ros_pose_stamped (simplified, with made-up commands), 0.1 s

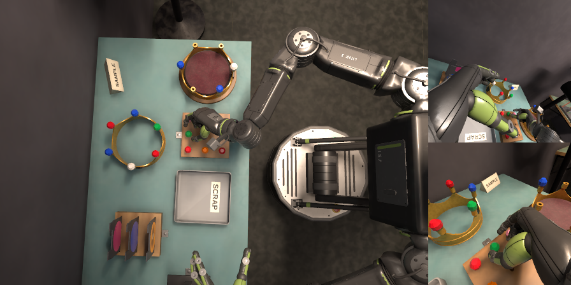R 646 -126 72, 53 30 -79, 50 -87 1, 22, tips 15 21 125, 15 72 126, 6 44 74, -10 40 66, -22 39 59. L 549 193 324, 7 -95 -29, -100 -7 -1, 96, tips 15 12 123, 21 -106 124, 4 -106 125, -13 -107 122, -28 -104 102. Camera 568 6 1053, 0 -10 -100, -100 -1 0
right_pose: {position: {x: 0.6458, y: -0.1262, z: 0.0715}, orientation: {x: -0.914, y: -0.247, z: -0.312, w: 0.078}}
right_gripper: {position: 0.0220}
right_thumb: {thumb_x: 0.0147, thumb_y: 0.0210, thumb_z: 0.1245}
right_index: {index_x: 0.0152, index_y: 0.0723, index_z: 0.1256}
right_middle: {middle_x: 0.0065, middle_y: 0.0437, middle_z: 0.0738}
right_ring: {ring_x: -0.0100, ring_y: 0.0401, ring_z: 0.0658}
right_little: {little_x: -0.0217, little_y: 0.0391, little_z: 0.0593}
left_pose: {position: {x: 0.5493, y: 0.1929, z: 0.3237}, orientation: {x: 0.587, y: -0.550, z: 0.438, w: 0.402}}
left_gripper: {position: 0.0960}
left_thumb: {thumb_x: 0.0150, thumb_y: 0.0120, thumb_z: 0.1231}
left_index: {index_x: 0.0211, index_y: -0.1056, index_z: 0.1242}
left_middle: {middle_x: 0.0039, middle_y: -0.1062, middle_z: 0.1253}
left_ring: {ring_x: -0.0126, ring_y: -0.1069, ring_z: 0.1215}
left_little: {little_x: -0.0282, little_y: -0.1044, little_z: 0.1022}

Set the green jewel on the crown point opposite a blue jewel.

right_pose: {position: {x: 0.6463, y: -0.1254, z: 0.0696}, orientation: {x: -0.914, y: -0.247, z: -0.312, w: 0.078}}
right_gripper: {position: 0.0218}
right_thumb: {thumb_x: 0.0146, thumb_y: 0.0211, thumb_z: 0.1245}
right_index: {index_x: 0.0151, index_y: 0.0720, index_z: 0.1256}
right_middle: {middle_x: 0.0061, middle_y: 0.0439, middle_z: 0.0734}
right_ring: {ring_x: -0.0102, ring_y: 0.0401, ring_z: 0.0657}
right_little: {little_x: -0.0211, little_y: 0.0391, little_z: 0.0590}
left_pose: {position: {x: 0.5492, y: 0.1925, z: 0.3238}, orientation: {x: 0.587, y: -0.550, z: 0.437, w: 0.402}}
